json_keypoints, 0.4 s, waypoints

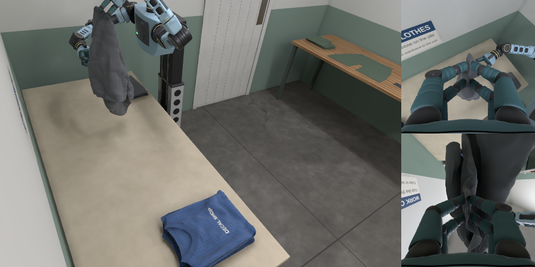R 481 189 417, -10 97 -21, -100 -9 2, 0, tips 18 -9 128, 19 7 127, -19 8 128, -19 -8 128. L 436 294 709, 58 -39 -71, -53 -85 4, 0, tips 19 9 128, 19 -6 127, -19 -8 128, -19 7 128. Base. Camera 840 1607 1148, -49 -60 -64, -83 55 12
{"right": {"points": [492.9, 71.9, 441.2, 491.4, 189.7, 416.4, 471.5, 187.8, 416.7], "thumb": [18.1, -8.7, 127.9], "index": [18.6, 7.4, 127.3], "middle": [-18.6, 7.9, 128.3], "ring": [-18.6, -7.7, 128.0]}, "left": {"points": [366.1, 340.7, 794.1, 430.6, 285.1, 708.9, 441.1, 302.1, 708.2], "thumb": [18.8, 8.8, 128.0], "index": [18.6, -6.0, 126.8], "middle": [-18.6, -8.2, 127.7], "ring": [-18.6, 7.0, 127.6]}, "base": [0.0, 0.0, 0.000]}

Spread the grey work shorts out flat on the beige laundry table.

{"right": {"points": [455.2, 34.0, 473.8, 460.1, 145.0, 427.5, 440.2, 145.1, 429.9], "thumb": [18.2, 15.7, 112.5], "index": [18.6, -27.5, 99.3], "middle": [-18.6, -29.1, 98.2], "ring": [-18.6, 29.1, 98.0]}, "left": {"points": [388.2, 324.0, 790.6, 442.7, 273.8, 695.7, 454.9, 289.7, 696.4], "thumb": [18.4, -16.5, 112.0], "index": [18.6, 28.0, 99.7], "middle": [-18.6, 27.7, 99.3], "ring": [-18.6, -28.8, 98.5]}}
